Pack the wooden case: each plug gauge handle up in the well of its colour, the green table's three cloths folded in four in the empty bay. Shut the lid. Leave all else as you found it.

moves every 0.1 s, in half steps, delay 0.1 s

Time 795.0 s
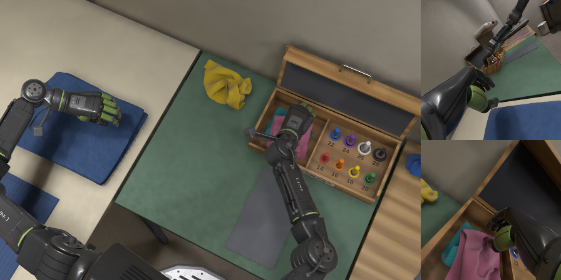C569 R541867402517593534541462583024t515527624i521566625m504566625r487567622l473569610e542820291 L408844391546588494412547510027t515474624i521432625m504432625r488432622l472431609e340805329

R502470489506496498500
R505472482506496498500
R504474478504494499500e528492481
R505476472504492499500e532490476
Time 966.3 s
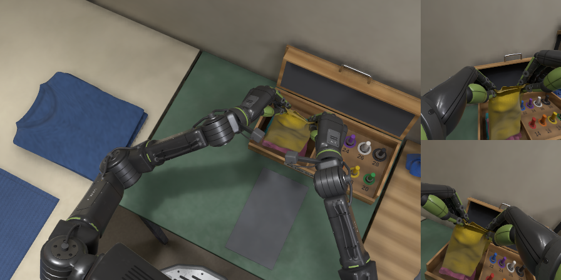C569 R546817378480583553539457582000t514542624i522551626m503548626r488547622l472549609e566816264 L530816387566574508468539414000t515457625i522445627m502452625r488453622l473451610e421825350

R499506506 L499506506
R501506504 L501506504
R501504504 L501506504
R501504504 L500506507
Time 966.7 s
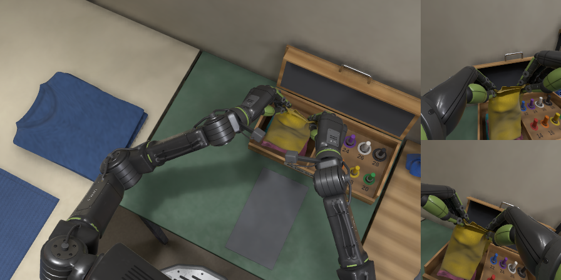C569 R547818380479582554539457581000t514542624i522551626m503548626r488547622l472549609e566817264 L530817389567574509468539414000t515457625i522445627m502452625r488453622l473451610e421825349

R502504506 L500504507
R502506506 L501504504
R501504504 L501506504
R501504504 L500506507
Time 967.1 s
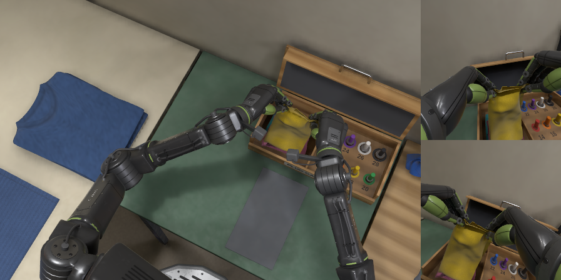C569 R547820381479582554539457581000t514542624i522551626m503548626r488547622l472549609e565818265 L531819390567574509468539414000t515457625i522445627m502452625r488453622l473451610e421825349

R502504506 L500504507
R502504506 L499504506
R501504504 L499506506
R501504504 L502506506
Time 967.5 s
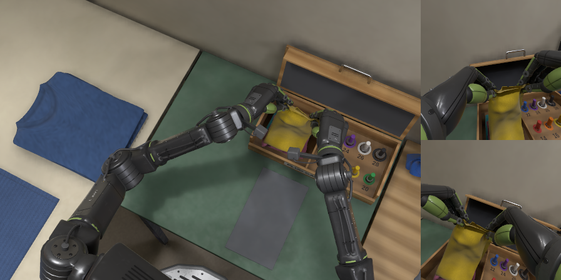C569 R548822383479582554539457581000t514542624i522551626m503548626r488547622l472549609e564818266 L532821392567574509468539414000t515457625i522445627m502452625r488453622l473451610e422825349

R502506506 L502506506
R502504506 L500504507
R502504506 L499504506
R502504506 L499504506
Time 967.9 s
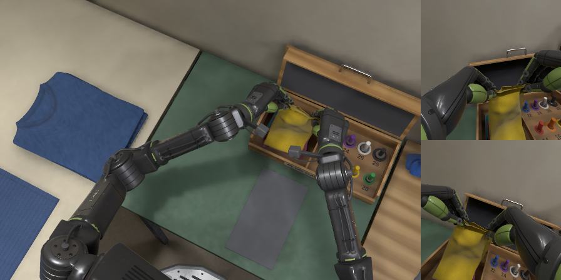C569 R549824385479582554539457581000t514542624i522551626m503548626r488547622l472549609e564818267 L533823394567574509468539414000t515457625i522445627m502452625r488453622l473451610e423825348

R501504504 L500506507
R501504504 L500506507
R502504506 L500504507
R502504506 L500504507
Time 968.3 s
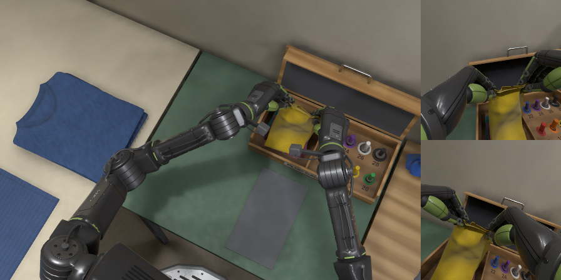C569 R550825386479582554539457581000t514542624i522551626m503548626r488547622l472549609e563819268 L534824395567574509468539414000t515457625i522445627m502452625r488453622l473451610e423825348

R502504506 L502504506
R502504506 L501506504
R502502506 L499506506e502494503
R501504504 L499506506e502494503
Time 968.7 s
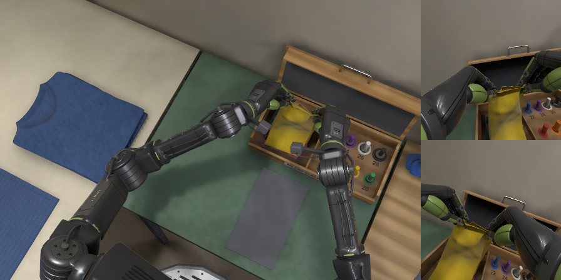C569 R551827388479582554539457581000t514542624i522551626m503548626r488547622l472549609e562819269 L535826397567574509468539414000t515457625i522445627m502452625r488453622l473451610e424825348

R501504504 L500504507e506496501
R502504506 L502504506e506498498
R502504506 L502504506e507496500
R501504504 L499504506
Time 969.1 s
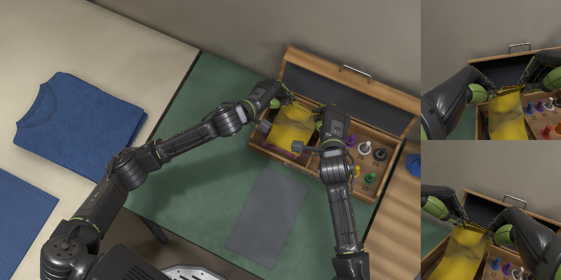C569 R552829390479582554539457581000t514542624i522551626m503548626r488547622l472549609e562819270 L535828399567574509468539414000t515457625i522445627m502452625r488453622l473451610e425825348

R501504504 L499506506
R501504504 L499506506
R501504504 L499506506
R501506504 L499506506
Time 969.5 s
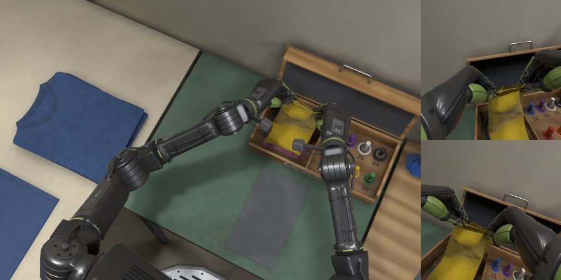C569 R552830391479582554539457581000t514542624i522551626m503548626r488547622l472549609e561819271 L536829400567574509468539414000t515457625i522445627m502452625r488453622l473451610e425824348

R502506506e498494508 L501506504
R502506506 L502506506
R502504503 L502506506
R501506504 L499506506
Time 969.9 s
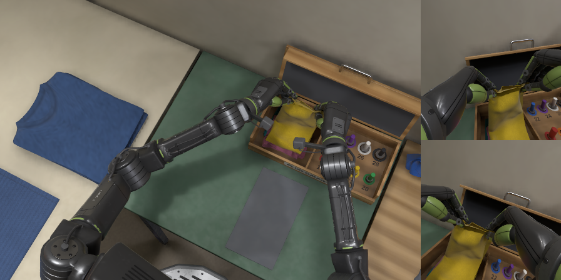C569 R553832393479582554539457581000t514542624i522551626m503548626r488547622l472549609e561819272 L537831402567574509468539414000t515457625i522445627m502452625r488453622l473451610e426824348

R501506504 L498506504
R499504503 L499506503
R499506503 L501506504
R501506504 L499506506
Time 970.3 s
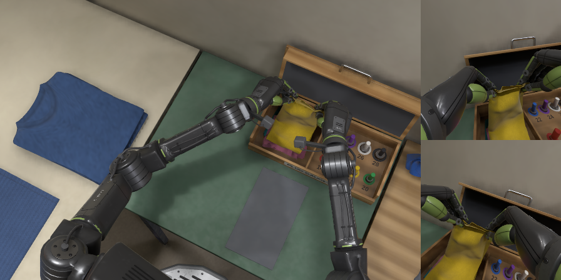C569 R554834394479582554539457581000t514542624i522551626m503548626r488547622l472549609e560819273 L538833403567574509468539414000t515457625i522445627m502452625r488453622l473451610e427824348

R501506504 L499506506
R501506504 L498508504
R499506503 L499508503
R499506503 L499508503
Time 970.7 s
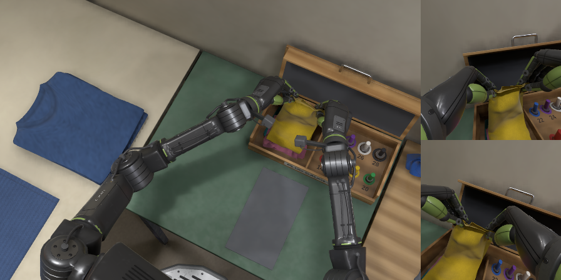C569 R554836396479582554539457581000t514542624i522551626m503548626r488547622l472549609e559819274 L538835404567574509468539414000t515457625i522445627m502452625r488453622l473451610e428824347

R501506502 L499508503
R501506502 L499508503
R498506501 L497508502
R498508501 L497508502
